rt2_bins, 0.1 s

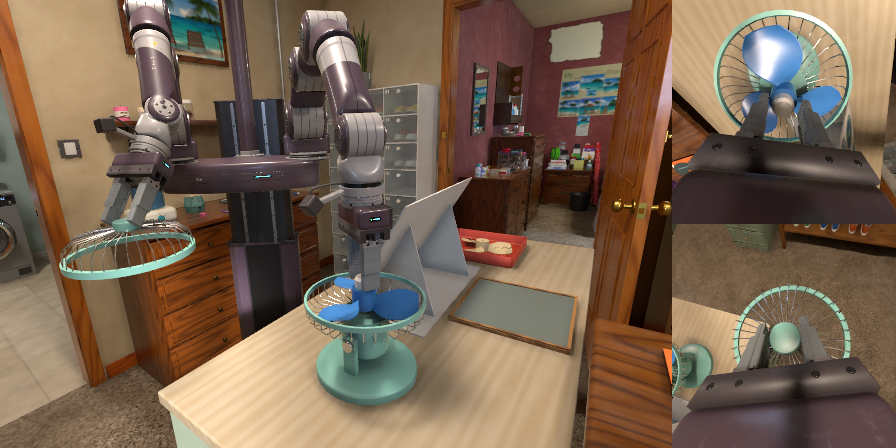R 466 -119 279, 62 -16 -77, -25 -97 0, 42. L 538 289 175, 0 0 -100, -96 -29 0, 42. Base. Camera 1057 235 407, -96 2 -26, 4 100 -5

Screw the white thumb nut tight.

0 128 128 128 128 128 128 169 128 128 128 128 128 129 249 128 128 128
